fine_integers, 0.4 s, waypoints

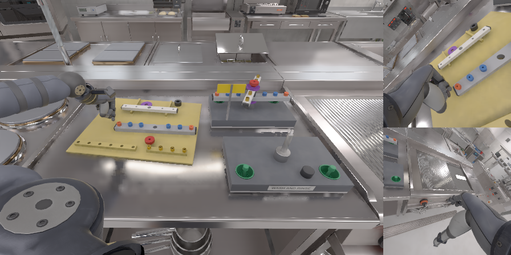R 458 -329 351, 0 0 -100, 100 0 0, 96, tips 15 -12 123, 21 106 124, 4 106 125, -13 107 122, -28 104 102. L 350 680 60, 0 0 -100, -84 -54 0, 0, tips 21 -44 80, 17 -48 125, 6 -44 75, -10 -40 66, -23 -38 59. Base. Head 41 39. Camera 114 56 499, 58 51 -64, 66 -75 0
45752,-32889,35060,-22216,-22210,-10,9600,1493,-1202,12307,2112,10563,12424,394,10632,12533,-1255,10667,12163,-2815,10435,10223,34961,68008,6043,-27563,15062,-11,0,2123,-4385,8029,1716,-4792,12453,592,-4365,7457,-997,-3981,6590,-2258,-3842,5935,0,0,0,7232,6889

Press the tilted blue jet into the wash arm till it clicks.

45786,-32853,35037,-22215,-22210,-5,9600,1492,-1200,12307,2113,10562,12425,393,10631,12533,-1256,10666,12164,-2815,10434,10224,34550,67604,3341,-27573,15060,-16,0,2156,-4435,8063,1698,-4748,12463,582,-4343,7477,-1002,-3950,6649,-2257,-3842,5928,2,0,1,7228,6889
